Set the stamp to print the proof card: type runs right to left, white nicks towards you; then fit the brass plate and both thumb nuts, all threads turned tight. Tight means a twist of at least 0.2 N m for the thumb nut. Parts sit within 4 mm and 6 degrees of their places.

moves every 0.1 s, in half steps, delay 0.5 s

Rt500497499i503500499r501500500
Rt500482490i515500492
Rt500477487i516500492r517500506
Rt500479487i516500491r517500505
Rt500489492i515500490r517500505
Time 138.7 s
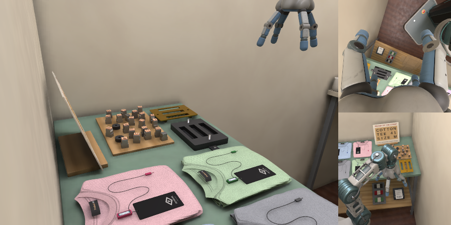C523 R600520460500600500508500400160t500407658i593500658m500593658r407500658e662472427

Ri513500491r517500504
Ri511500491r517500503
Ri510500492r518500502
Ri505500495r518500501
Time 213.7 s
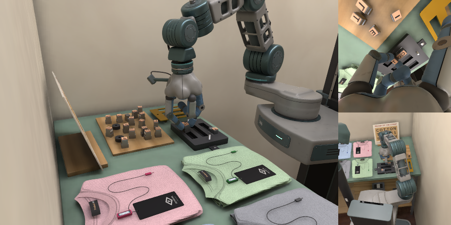C523 R515576417509599504591490540012t500484657i626500636m500516657r523500598e560485457

hold
hold
hold
R500500500t500492500m500507500
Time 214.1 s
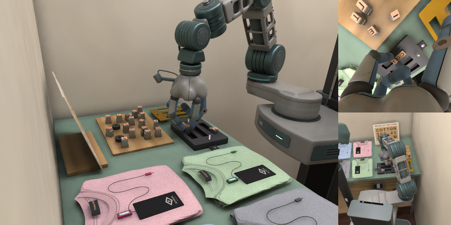C523 R515578417499600504591499541012t500484657i626500636m500516657r523500598e565483458

Rt500489500
Rt500490498
Rt500497500m500503500
Rt500503500m500499500
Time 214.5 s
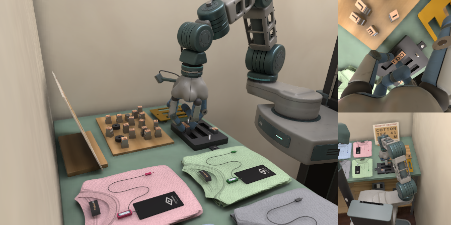C523 R515579418497600505591500541012t500484657i626500636m500516657r523500598e566483458

Rt500505501
hold
Rt500503500
hold
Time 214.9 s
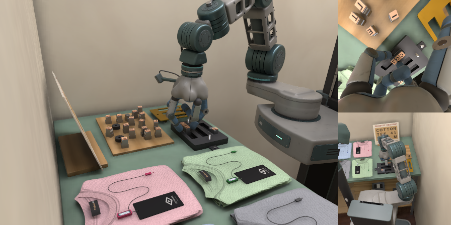C523 R515579418497600505591500541027t500475657i626500636m500521657r523500598e566483458

hold
R500482500
R498466500500502500500
R483464506500512500500
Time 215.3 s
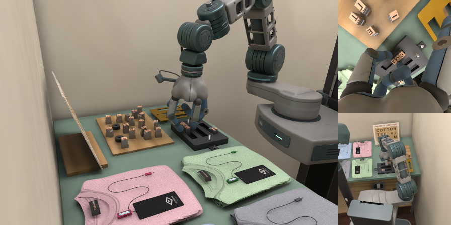C523 R515579418497600505591500541023t500479657i626500636m500521657r523500598e566483458

R461474511498524498500
R424482519496544499500
R392490530494560499500
R375498536494568499500e420540499
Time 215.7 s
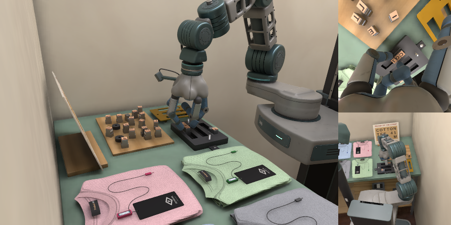C523 R515576418497600505591501541021t500480657i626500636m500521657r523500598e566482458

R379504535496568499500e418548498
R410510526496554501500
R444516514498534502500
R475512506498516502500
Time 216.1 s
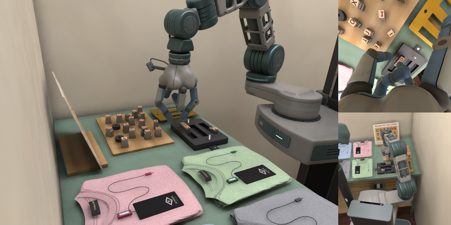C523 R504571421499600503598501519021t500480657i626500636m500521657r523500598e562483459

hold
hold
hold
R500500500
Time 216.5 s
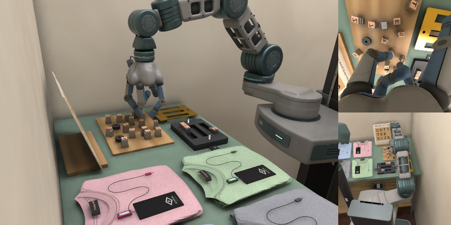C523 R482572427501600500597499476021t500480657i626500636m500521657r523500598e546491459

hold
hold
R500514500500504500500
R502526498500506500500
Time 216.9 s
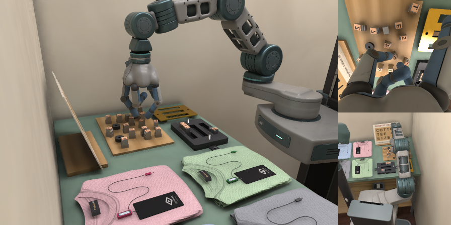C523 R480573427500600500596500471021t500480657i626500636m500521657r523500598e544493458

R502526498
R500518498
R500510500
hold
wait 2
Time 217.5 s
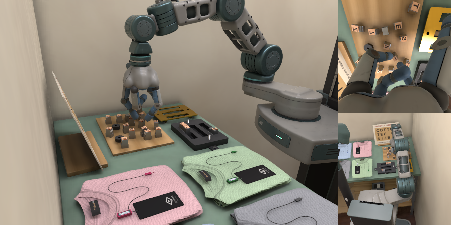C523 R480576427500600500595500469021t500480657i626500636m500521657r523500598e543493458

Rt500504501m500495501
hold
Rm500496500
hold
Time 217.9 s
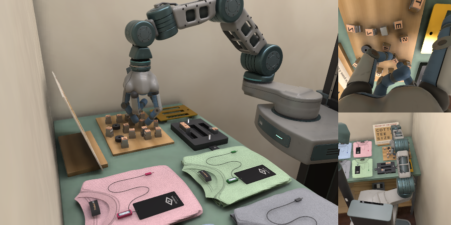C523 R480578427500600500595500469021t500480657i626500636m500521657r523500598e543494458

Rt500502499m500497499
Rt500502498m500496498
Rt500503497m500495498
Rm500494498
hold
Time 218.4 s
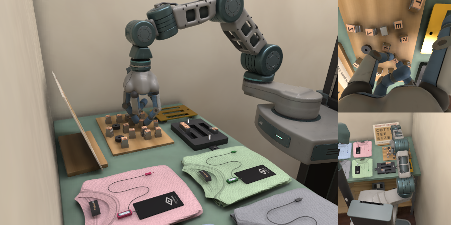C523 R480578427500600500595500469015t500483658i626500636m500517658r523500598e543494458

Rt500503500m500494498
hold
hold
R500488500
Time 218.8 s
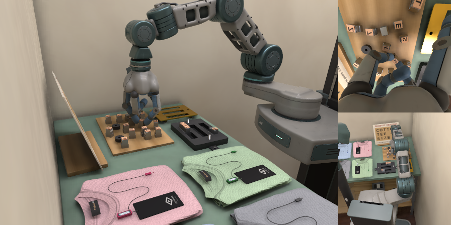C523 R480578427500600500595500469013t500484657i626500636m500517658r523500598e543494458

R500474500
R500462500
R502458500500504500500
R510466498502518498500
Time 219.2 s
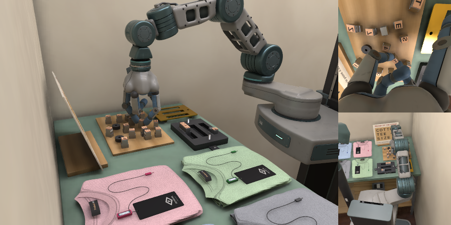C523 R480578427500600500595500469013t500484658i626500636m500516658r523500598e543494458

R521478493502536498500
R540488487503566495500
R559490481505592495500
R574494475505606497500e541482499
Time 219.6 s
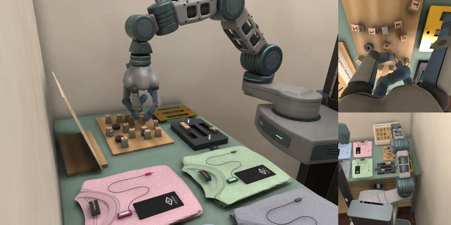C523 R480574427500600500595500469013t500484658i626500636m500516658r523500598e544492458

R584496471507608496500e548480502
R590496472507608496500e544480503
R590498472507608496500e544478505
R590502472509608496500e539486502
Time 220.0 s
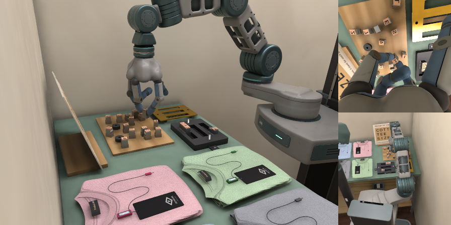C523 R485568426501600501583499445013t500484658i626500636m500516658r523500598e547489458

R590504472511608495500
R582506474512608497500
R569508477512602499500
R549512483510580498500
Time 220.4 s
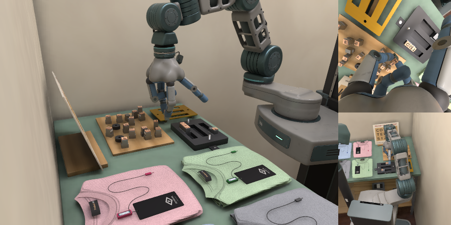C523 R502567420505600503521502402013t500484658i626500636m500516658r523500598e556484458

R531514491506554499500
R514518497502528500500
R504520499
R500522500500500498500
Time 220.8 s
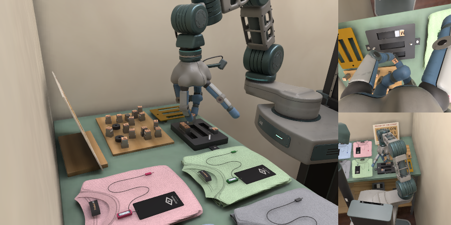C523 R520568414509599505445509417013t500484658i626500636m500516658r523500598e564481458

R500520500
R500516500
R500512500
hold
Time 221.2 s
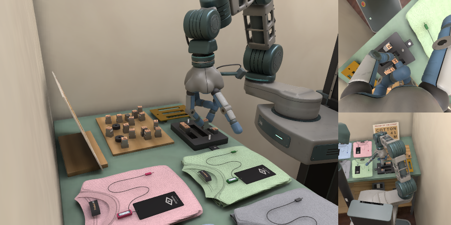C523 R528571412511599506416512448013t500484658i626500636m500516658r523500598e566480458

hold
R495500497
R493500497
R493500497
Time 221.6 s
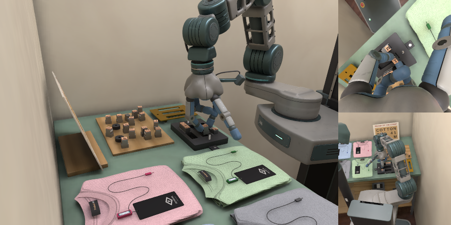C523 R528575412512599506416513448013t500484658i626500636m500516658r523500598e565482457

R498502498500500502500
R504504499496500509500
R507504503491500516500
R507504505488500513500
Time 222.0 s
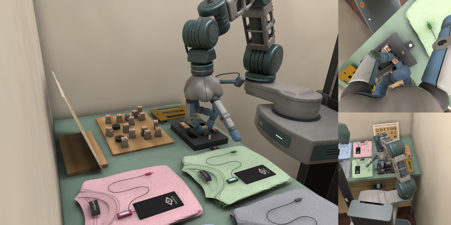C523 R528576412512599505416513448013t500484658i626500636m500516658r523500598e565482456

R504506501490500502500
R502506498493500497500
R502506500495502497500
hold
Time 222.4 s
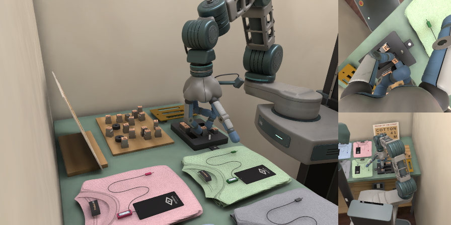C523 R527577411510599505415511448012t500484658i626500636m500516658r523500598e565482456

R500500500498500498500
hold
R500500500
Rt500494500m500503500
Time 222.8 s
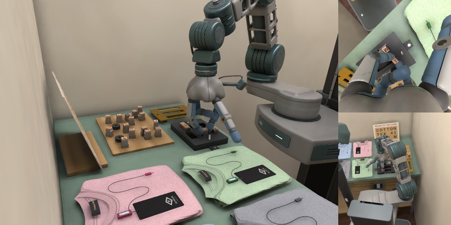C523 R528578411505600498415503447012t500484658i626500636m500516658r523500598e569480460

Rt500491500m500505500
Rt500489499m500506500
Rm500503500
Rt500495501m500499500
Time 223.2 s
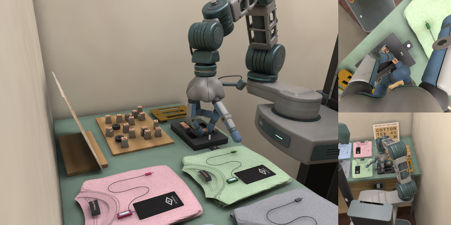C523 R528578411506600496415503448012t500484658i626500636m500516658r523500598e569480460

Rt500498503
Rt500505503
Rt500509502
Rt500509501m500499500
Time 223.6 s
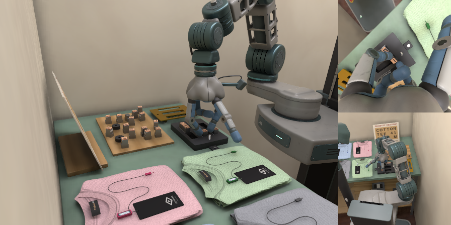C523 R528578411506600496415503448022t500478657i626500636m500519658r523500598e569480460

Rt500505500
Rt500498499
Rt500492498
Rt500491498
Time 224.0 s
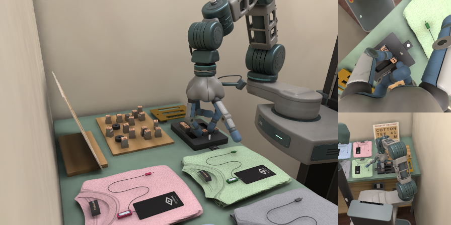C523 R528578411506600496415503448022t500478658i626500636m500519658r523500598e569480460

Rt500494499m500501500
Rt500498501
Rt500500502
R500490502t500502503
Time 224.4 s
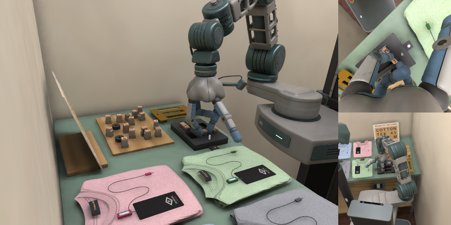C523 R528578411506600496415503448015t500484659i626500636m500518658r523500598e569480460

R500476500t500502503
R492470502500502500500
R483476506502504502500t500501499
R462484515502508502500t500500498m500501500e490510502
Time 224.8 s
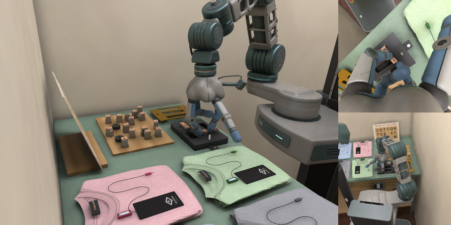C523 R528578411506600496415503448021t500478657i626500636m500519658r523500598e569480460

R437488522502514502500
R415492533502516502500
R401494536503516503500
R396496537503516503500
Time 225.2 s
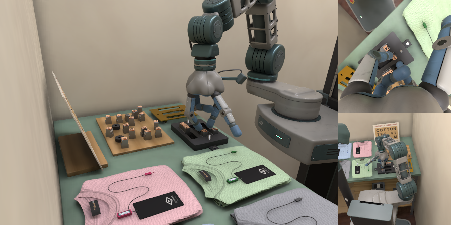C523 R527573412506600496414503449019t500480660i626500636m500519658r523500598e569479461

R394496540503518503500
R392500540503518503500
R392502538503516503500
R400504537501516504500
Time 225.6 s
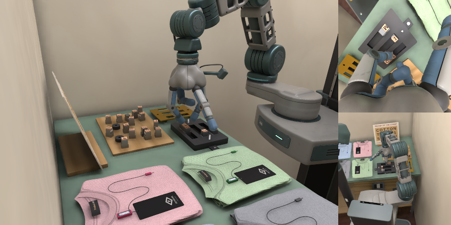C523 R513571417505600498410503457020t500480658i626500636m500520658r523500598e564482461

R411506532501518504500e446536498
R432510525503516505500
R456514516503510503500
R477510507
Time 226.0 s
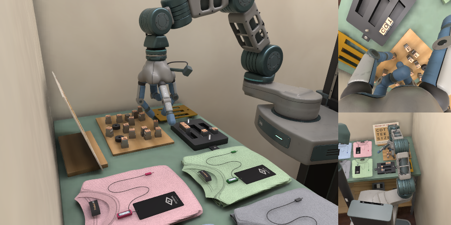C523 R490570426503600499405502469020t500480658i626500636m500520658r523500598e551487460

R492504502500502502500
hold
R502500500
hold
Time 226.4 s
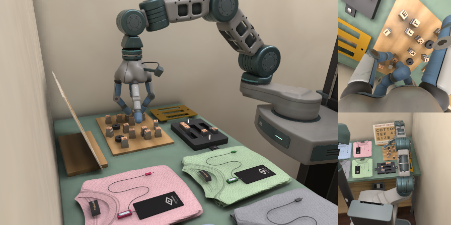C523 R473572432501600500402501480020t500480658i626500636m500520658r523500598e539494459

hold
hold
R498500502500502500500
R498502502500504500500
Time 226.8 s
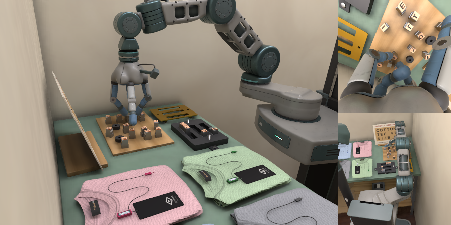C523 R471573433500600500402500481020t500480658i626500636m500520658r523500598e537495459

R498514502
R500524500
R500526500
R500518500
R500510500
hold
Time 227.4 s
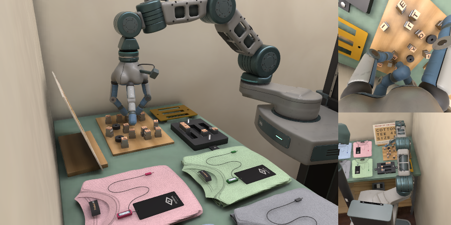C523 R471573433500600500401500483020t500480658i626500636m500520658r523500598e537495459

hold
hold
Rt500504500m500496500
hold
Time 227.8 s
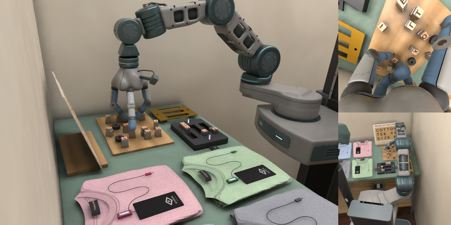C523 R471578433500600500401500483020t500480658i626500636m500520658r523500598e536496458

hold
hold
Rt500501499m500498499
Rt500502499m500497498
Rt500502498m500496497
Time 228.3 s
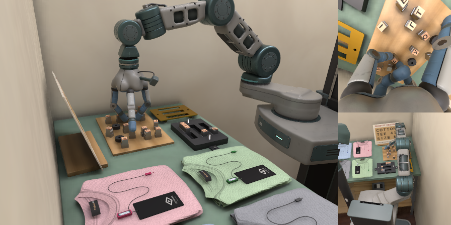C523 R471578433500600500401500483017t500482658i626500636m500518658r523500598e536496458

Rt500503498m500496497
Rm500496497
Rt500503499
hold
hold
